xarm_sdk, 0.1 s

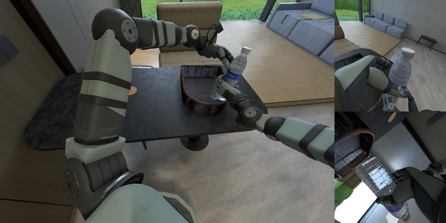R 625 124 279, 98 20 -6, -20 98 5, 50, tips 13 5 105, 18 67 105, 4 67 105, -10 66 102. L 642 144 346, -4 -86 -51, -98 -6 19, 75, tips 13 6 104, 17 -80 105, 3 -84 105, -10 -85 103. Camera 116 49 628, 49 40 -78, 63 -78 0
right.set_servo_cartesian([624.7, 124.3, 278.7, 140.1, 85.6, 151.7])
right.set_gripper_position(525)
right.move_thumb(12.7, 4.8, 104.8)
right.move_index(17.8, 67.1, 105.2)
right.move_middle(3.9, 67.2, 105.4)
right.move_ring(-10.0, 66.2, 101.9)
left.set_servo_cartesian([642.0, 144.4, 346.5, 159.9, -57.3, -69.2])
left.set_gripper_position(794)
left.move_thumb(13.1, 6.0, 104.3)
left.move_index(17.3, -80.0, 105.1)
left.move_middle(3.4, -83.9, 104.8)
left.move_ring(-10.1, -84.9, 102.5)

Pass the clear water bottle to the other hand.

right.set_servo_cartesian([624.1, 124.5, 280.0, 139.9, 85.7, 151.5])
right.set_gripper_position(369)
right.move_thumb(10.5, 43.6, 95.8)
right.move_index(17.4, 45.7, 100.4)
right.move_middle(3.4, 55.3, 102.4)
right.move_ring(-10.2, 61.1, 101.2)
left.set_servo_cartesian([642.5, 119.3, 341.8, 159.2, -57.4, -68.5])
left.set_gripper_position(682)
left.move_thumb(13.0, 0.0, 104.3)
left.move_index(17.3, -73.8, 105.0)
left.move_middle(3.4, -77.7, 104.8)
left.move_ring(-10.0, -80.9, 102.5)
